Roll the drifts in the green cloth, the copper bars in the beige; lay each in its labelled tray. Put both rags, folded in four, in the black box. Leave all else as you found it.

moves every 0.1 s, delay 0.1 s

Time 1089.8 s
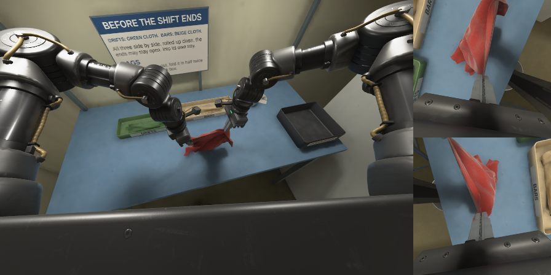C557 R521625343475597495475499597002e592529331 L480624327522597506535498406003e407538326 E497557

R514469498499501494500 L478469496499505502500
R516469497498502494500 L480469494497503502500e482472489
R517469497498502494500 L481470493496503502500e483472488
R517469497498501493500 L481470492495503502500
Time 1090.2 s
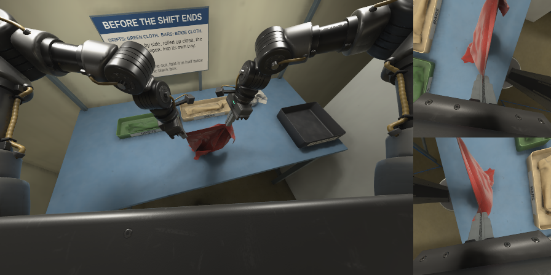C557 R522611341475596491474503597002e594520328 L477610326526597504529496404003e400529322 E497557

R515469497498501493500 L480469492495503503500
R515468497497502493500 L479469493496503503500
R515468497497502493500e499473488 L480470493496502503500
R516469497497501493500e498473488 L481471493495502503500
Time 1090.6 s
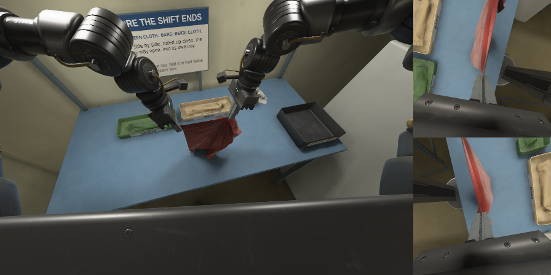C557 R525597338480597486476509597002e595511324 L471597324526597499526492404000e394520317 E497557

R504471494497499497500e497479491 L493472495496502500500
R501486495498500499500e499491496 L497486497
R500497499 L500497500499500500500
hold
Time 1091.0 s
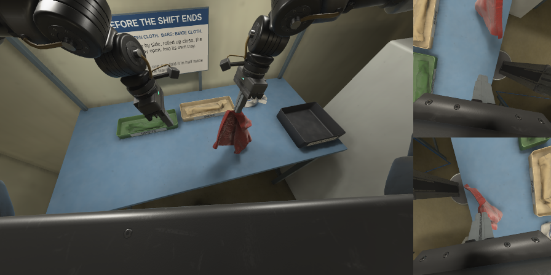C557 R526589337483597484476511596002e594506322 L470590323526596495524488404000e391516314 E497557

L500501501
hold
hold
L500500499
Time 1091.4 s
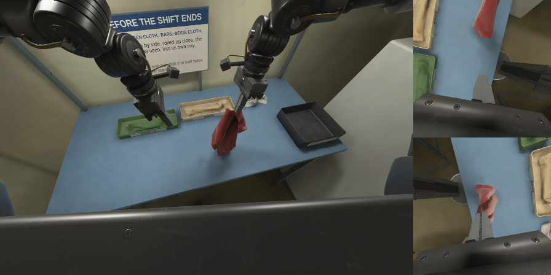C557 R526589337483597484476512596002e594506322 L469590322526596495524488404000e391516314 E497557

hold
hold
hold
hold
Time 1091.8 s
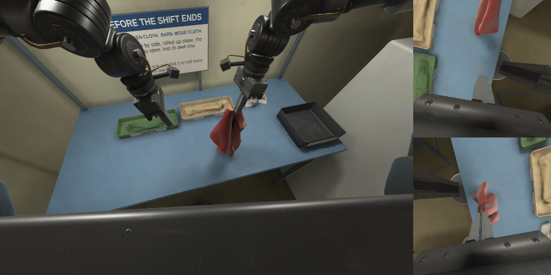C557 R526589337482597484476512596002e594506321 L469590322526596495524488404000e391516314 E497557

R500500499
hold
hold
hold
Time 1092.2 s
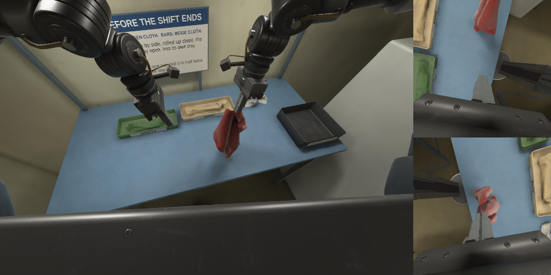C557 R526589337482597484476512596002e594506322 L469590322526596495524488404000e391516314 E497557

hold
hold
hold
hold
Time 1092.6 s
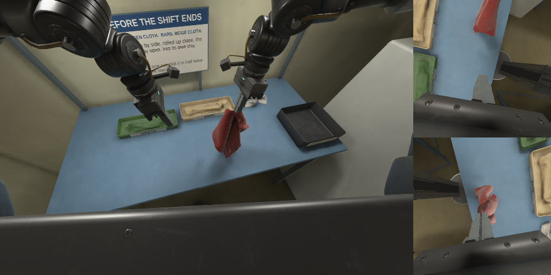C557 R526589337482597484476512596002e594506322 L469590322526596495524488404000e391516314 E497557

hold
hold
hold
hold
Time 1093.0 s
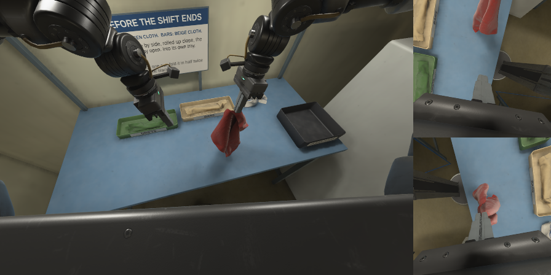C557 R526589337482597484476512596002e594506322 L469590322526596495524488404000e391516314 E497557

hold
hold
hold
hold
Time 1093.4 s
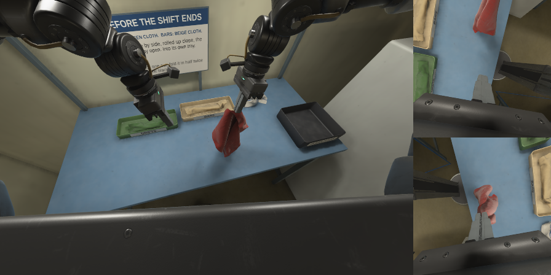C557 R526589337482597484476512596002e594506322 L469590322526596495524488404000e391516314 E497557

hold
hold
hold
hold
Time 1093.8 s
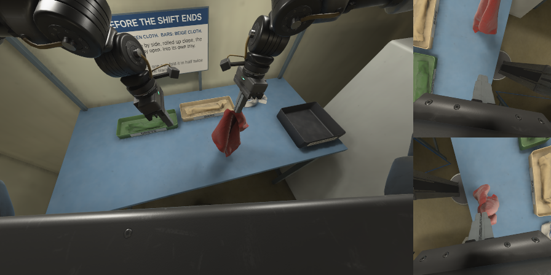C557 R526589337482597484476512596002e594506322 L469590322526596495524488404000e391516314 E497557

hold
hold
hold
hold
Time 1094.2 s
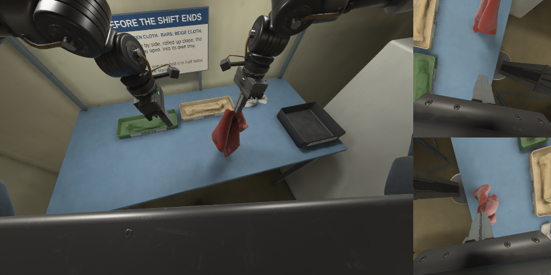C557 R526589337482597484476512596002e594506322 L469590322526596495524488404000e391516314 E497557

hold
hold
hold
hold
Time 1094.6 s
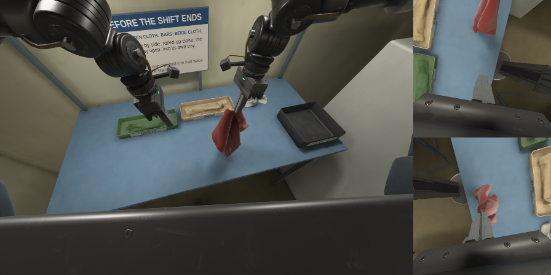C557 R526589337482597484476512596002e594506322 L469590322526596495524488404000e391516314 E497557

hold
hold
hold
hold
hold
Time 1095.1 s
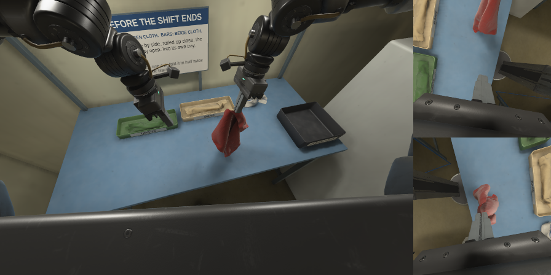C557 R526589337482597484476512596002e594506322 L469590322526596495524488404000e391516314 E497557

hold
hold
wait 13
R499492500 L499507498504500495508
R498484501500500501500 L497513496507501490513
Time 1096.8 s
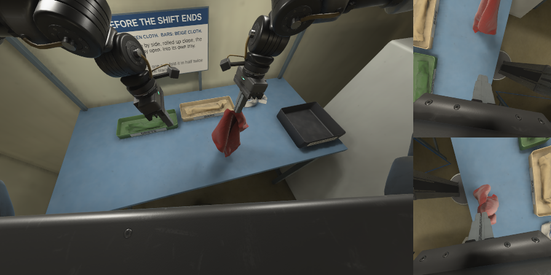C557 R526588337482597484476512596002e594505321 L469591322528596497524490403003e389518313 E497557

R496480501500500502500 L495515495508501487500
R495480501 L495515495508501487507
R497481501500500501500 L496515495508500487500
R498481502500500502500 L498515496508500487507
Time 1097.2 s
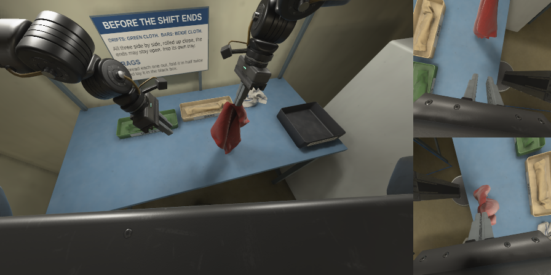C557 R525580338480597484476511596002e595501319 L468597320546589507521497402020e376530308 E497557

R498481502 L501514496506501486500
R497481501501500502500 L504514496504502485508
R495481500501500502500 L504514497503502484500
R495481500501500502500 L504514497503501484507
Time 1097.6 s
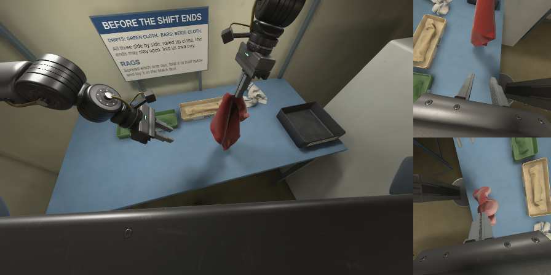C557 R523571338477596485476509597002e595498316 L469603319564576512519500402035e364546299 E497557

R495481501501500502500e499488492 L504514497503501484500
R496481501501500502500 L505513497503502485500
R497485500500500502500 L507512498502501486500
R498489499500500502500 L508510498502501487500
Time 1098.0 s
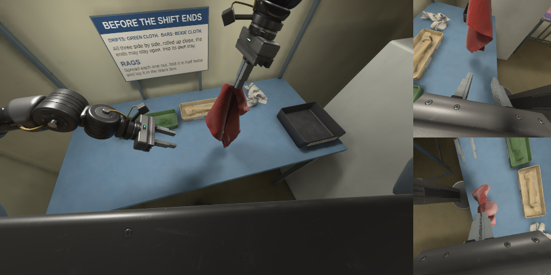C557 R522564338474596486475507597002e595493314 L471609318579560513517499401042e357560290 E497557

R498492500500501502500 L509509499502501488500
R498493500499501502500 L509509500502501489500
R499496500499500502500 L506506500501501493500
hold
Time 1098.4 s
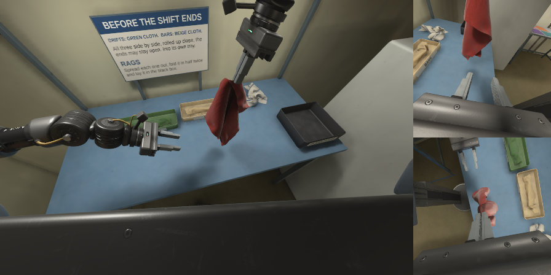C557 R521561338472595486476507597002e595493313 L474612318587547513516500401042e356569286 E497557

R500500499 L500500499
hold
hold
hold
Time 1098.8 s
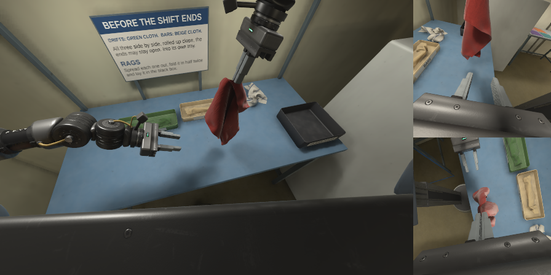C557 R521561338471595486476507597002e595493313 L474612318587547513515500401042e356569285 E497557

hold
hold
hold
hold
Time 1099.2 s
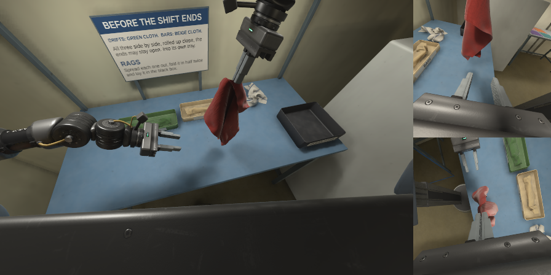C557 R521561338471595486476507597002e595493313 L474612317587547513515499401042e356569285 E497557

hold
hold
hold
hold
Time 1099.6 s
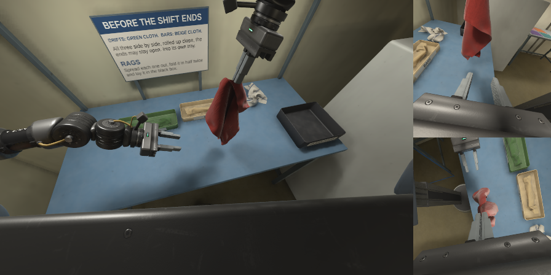C557 R521561338471595486476507597002e595493313 L474612317587547513515499401042e356569285 E497557

hold
hold
hold
hold
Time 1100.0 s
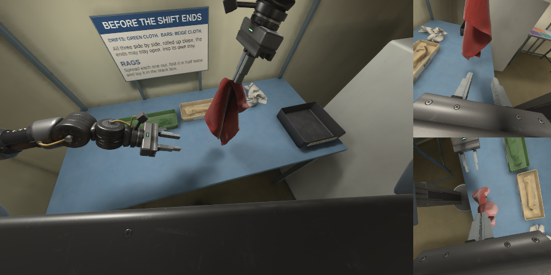C557 R521561338471595486476507597002e595493313 L474612317587547513515499401042e356569285 E497557

hold
hold
hold
hold
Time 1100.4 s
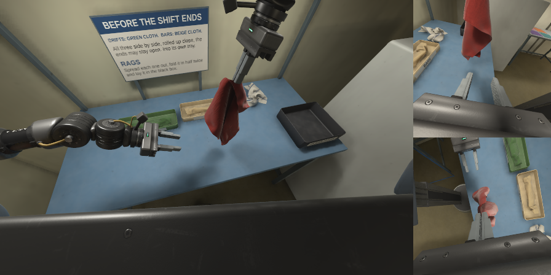C557 R521561338471595486476507597002e595493313 L474612317587547513515499401042e356569285 E497557

R499501500 L498500499
R491504498 L485500497501501505500e493487494
R483507495 L471501494501502510500e488478488
R479508494 L464500493501502513500e485474484
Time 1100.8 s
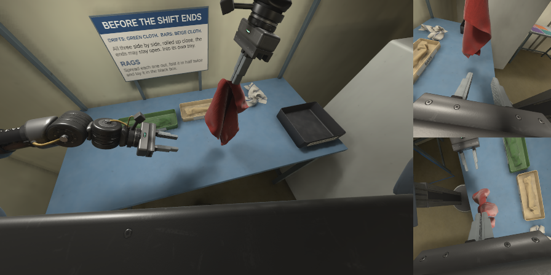C557 R517562337471595486476507597002e593494314 L468612316584553513514501401042e353564282 E497557

R478507494 L462501493501502513500
R479508494 L463500493502502513500
R480509495 L465500493502503513500
R483511496 L473502495502504513500
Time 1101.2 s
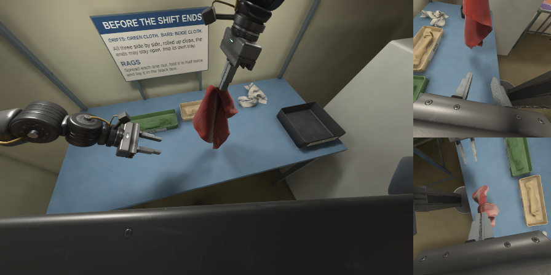C557 R508565335472595486476507597002e587496318 L453612313573567512510506401042e348556275 E497557

R485514497 L481504497502506513500
R487516497 L485505498503506512500
R487516497 L485505499503506512500
R487516496 L485504499503506512500
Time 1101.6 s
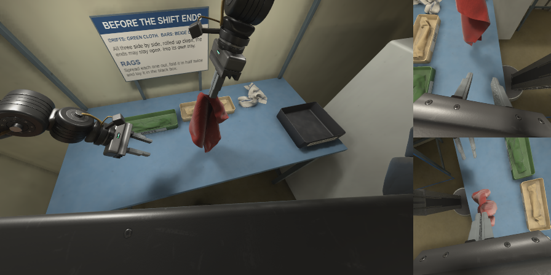C557 R502572334472595486476507597002e582499321 L445614312561579509501511401042e349552276 E497557

R489516497 L486504498503507512500
R501516499501500500500 L490505499503507510500
R513515503 L496506502503508509497
R519515505e516505499 L500506503503508508500
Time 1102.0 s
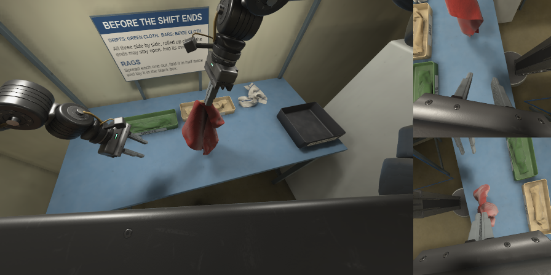C557 R502578334472595487476506597002e583503324 L441615312549587507488515402042e352549282 E497557

R521515505501500500500e516505499 L502506503503508508500e511493519
R520514505 L500506503502508508500
R518514504501500500500 L499506503502508508497
R518515504501500500500 L499507503503508507500
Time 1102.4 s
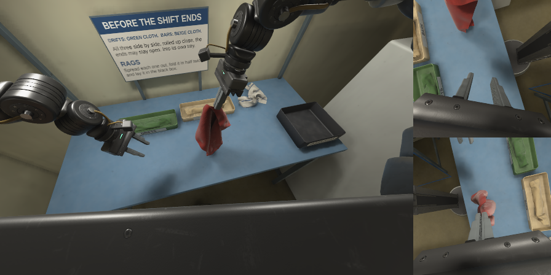C557 R510584336471595488476505597002e589506324 L440618313540592505475516405036e356547290 E497557

R518515505502500500500 L500506503503507507500
R520516505 L503506503502508506500
R521516505 L505507503502508505500
R521516504501500501500 L506508503502507504500
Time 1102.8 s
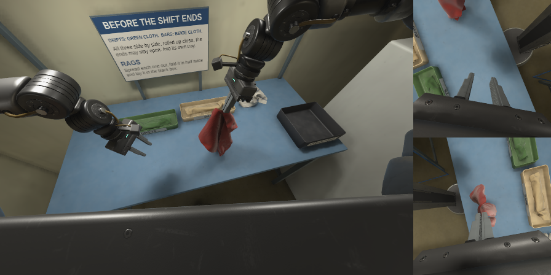C557 R518591338471595489476503597002e596510323 L441620315532595504462517409036e361546296 E497557

R521517505 L506508503502507504497
R520517505501500500500 L506507504502508504497
R519515505e512507497 L506506504501507504500
R512510502501500500500e508503497 L504505502501505503500
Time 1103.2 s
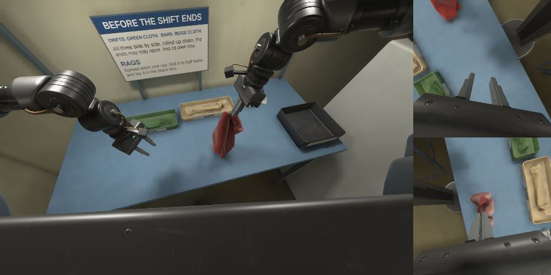C557 R527598340470595491476502597002e603515322 L444623317527596503452517414033e367547303 E497557

hold
L500500499500500500500
L499500499
hold
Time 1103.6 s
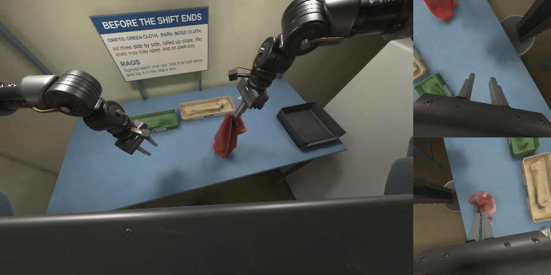C557 R528599340470595491476501597002e604515322 L444624317526597503450516415033e368547304 E497557

hold
hold
hold
R500500500
